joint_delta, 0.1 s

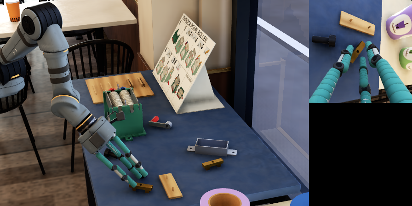R joints -19 73 43 131 144 44 -97, 546 -285 48, 59 -37 -72, 60 -39 69, 35. Torso joints 724. Base. Camera 317 -1519 880, 21 88 -43, 97 -24 -4

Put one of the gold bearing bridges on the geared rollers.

R500491533473516506492500 B500500500
